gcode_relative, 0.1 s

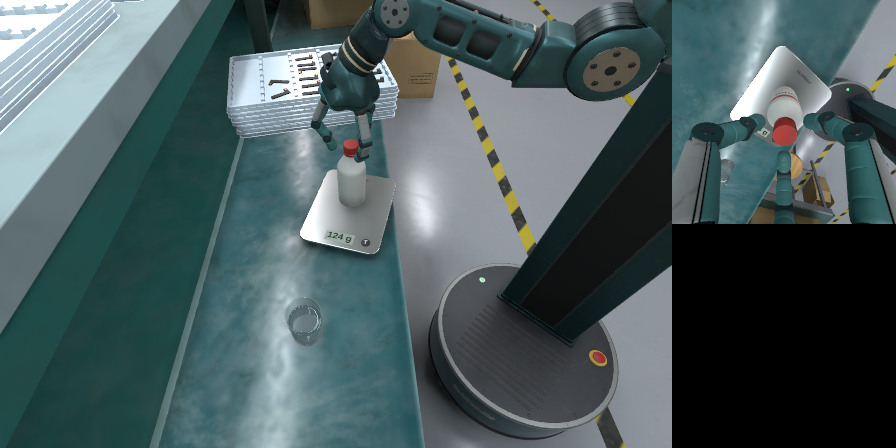R 310 -453 170, 0 1 -100, -62 78 1, 53, tips 0 -34 152, 30 17 152, -31 18 152. Camera 691 -82 584, -42 -47 -77, -71 70 -4

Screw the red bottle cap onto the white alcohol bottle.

G91 G1 X0.0 Y0.0 Z0.0 A-0.1 B-0.2 C9.1 S44.3
M100 (thumb) 0.0 1.2 0.0
